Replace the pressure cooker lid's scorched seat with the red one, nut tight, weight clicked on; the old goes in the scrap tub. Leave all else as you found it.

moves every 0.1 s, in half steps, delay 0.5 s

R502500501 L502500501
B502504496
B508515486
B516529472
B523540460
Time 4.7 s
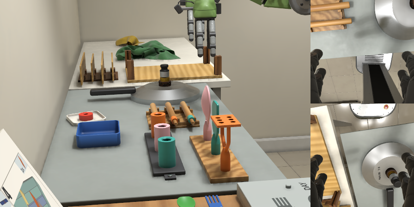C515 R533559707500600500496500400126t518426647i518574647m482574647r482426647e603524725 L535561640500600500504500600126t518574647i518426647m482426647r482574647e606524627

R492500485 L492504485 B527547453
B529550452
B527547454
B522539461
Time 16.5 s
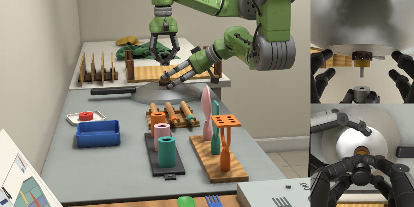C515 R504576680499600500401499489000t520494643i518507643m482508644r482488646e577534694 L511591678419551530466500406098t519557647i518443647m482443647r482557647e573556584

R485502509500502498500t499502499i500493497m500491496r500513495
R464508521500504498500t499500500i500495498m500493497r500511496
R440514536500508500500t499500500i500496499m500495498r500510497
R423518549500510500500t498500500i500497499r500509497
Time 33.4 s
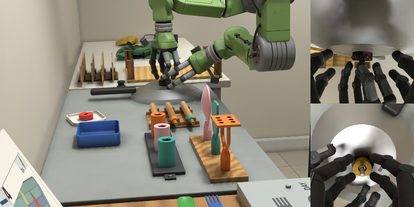C515 R504589681500600500445500583025t518480647i518521647m482520646r482479647e580529695 L511591678419551530466500406098t518557647i518443647m482443647r482557647e573556584

Lt504499499
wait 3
R498502500500546500500
R498502500500592500500 Lt504500501
R498500500500612500500
R498500502500614500500
R498502502498614500500e498510500
R496502502498614500500
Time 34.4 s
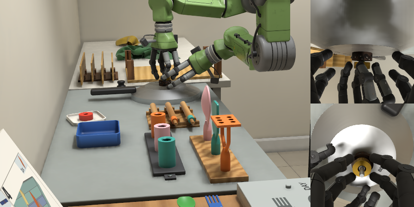C515 R504589681500600500448500585024t518480647i518520647m482520646r482480647e580529695 L511591678419551530466501406098t518557646i518443647m482443647r482557647e573556584

R498502500500614498500
R498502500500614498500
R498500500500614500500
R498502502500614500500 Li500501500
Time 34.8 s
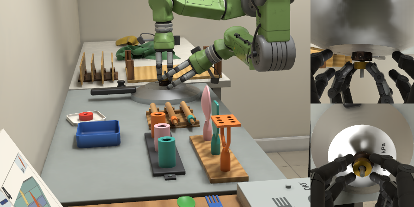C515 R504589681499600500526500597024t518480647i518520647m482520646r482480647e580532695 L511591678419551530466501406098t518557646i518443647m482443647r482557647e573556584

R498502502500614500500
R498502502500614500500
R498500500500614500500
R498500500500614498500
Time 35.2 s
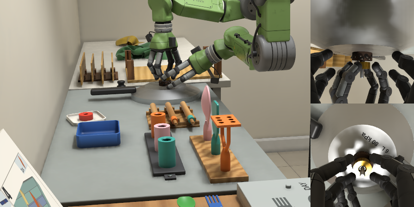C515 R504589681500600500589500547024t518480647i518520647m482520646r482480647e579536695 L511591678419551530466501406098t518557646i518443647m482443647r482557647e573556584

R498502502500614498500
R498502502500614500500 Li500501501
R498500500500614500500
R498500500500614500500 Lt504499501
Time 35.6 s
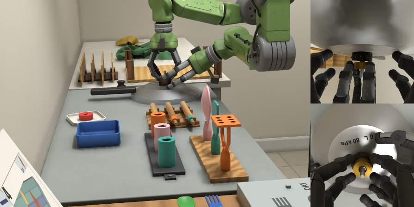C515 R504589681499600500594501466024t518480647i518520647m482520646r482480647e579539695 L511591678419551530466500406098t518557646i518443646m482443647r482557647e573556584

R498502502500614500500
R498502502500614500500
R498502502498614500500
R498502500498614500500t500503500i500497500m500498500r500503500e496510500
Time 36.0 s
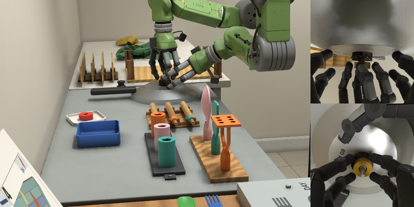C515 R504589681500600500538500407024t518480647i518520647m482520646r482480647e578543694 L511591678419551530466500406098t518557646i518443646m482443647r482557647e573556584

R498502502500614500500t500505500i500494500m500496500r500505500
R498500502500614500500t500505500r500505500
R498500500500614500500t500505500i500494500m500496500r500505500 Li500501501
R498502500500606500500t500504500m500496500r500504500 Lt505499500
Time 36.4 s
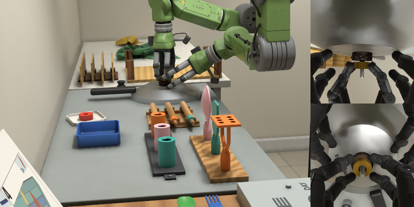C515 R504589681500600500457500410024t518480647i518520647m482520646r482480647e577546694 L511591678419551529466500406098t518557647i518443646m482443647r482557647e573556584

R498502500500568500500m500496500
Rt500502499i500496498m500498499r500503499
Rt500505497i500491496m500493497r500508496
R498500502498492500500t500506497i500490496m500492497r500509496
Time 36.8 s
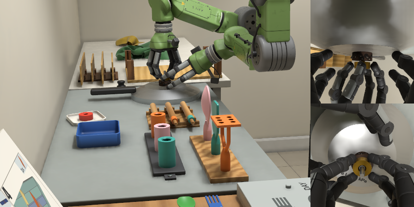C515 R504589681500600500404500471015t518485647i518515647m482517646r482485647e577549694 L511591678419551529466500406098t518557647i518443646m482443647r482557647e573556584

R498500502500454500500r500509496 Lt504499500
R498500502500412500500t500505499i500490497r500509497
R498500500500390498500t500505498i500491496 Lt504500500
R498500500500386498500t500506498i500489496m500493497r500510496 Lt504500500i500502501
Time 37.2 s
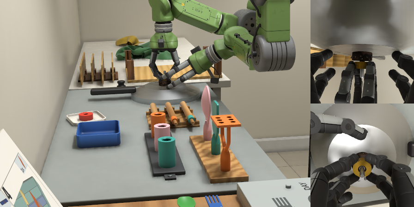C515 R504589681500600500401500511009t518487646i518512646m482514646r482488647e576550694 L511591678419551530466500406098t519557647i518443647m482443647r482557647e573556584

R498500502500386500500t500507497i500488495m500491496r500512495e506480501 Le502502496
R498500502500386500500t500507497i500487494m500490496r500513494 Lt504500500
R498500502500386500500i500488494m500491496
R498498500500386500500i500489495m500492497r500511496
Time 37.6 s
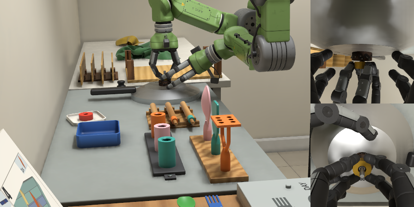C515 R504589681500600500405500469005t519489646i518510646m482511645r482489646e577548694 L511591678419551530466500406098t519557647i518443647m482443647r482557647e573556584

R498498502500384500500t499505498m500493497r500510496
R498500502500386500500i500490496 Lt504500499i500502500
R498500502500386500500
R498500500500386500500t499504498i500491496m500494497r500509496
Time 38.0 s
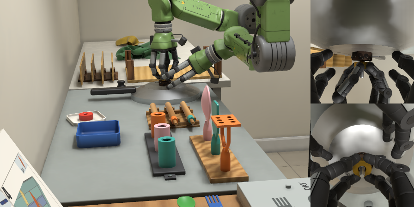C515 R504589681500600500458500409003t519490645i518510646m482510645r482490646e577544694 L511591679419551530466500406098t519557647i518443647m482443647r482557647e573557584

R498500500500386500500m500494498
R498498500500386500500i500491496m500495498 Lt504499501
R498498502500386500500i500490496m500493497
R498500502500386500500t500505498i500489495m500492497r500510496 Li500502501
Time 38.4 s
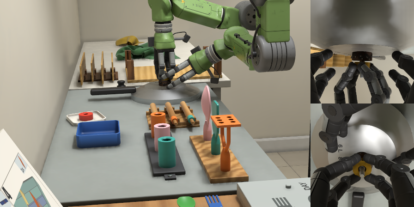C515 R504589681500600500539500408003t519490645i518510646m482510645r482489646e578542694 L511591679419551530466500406098t519557646i518443647m482443647r482557647e573557584

R498500502500386500500
R498500500500386500500e502476500 Lt504499501e500500496
R498500500500386500500
R498500502500386500500i500490496m500493497
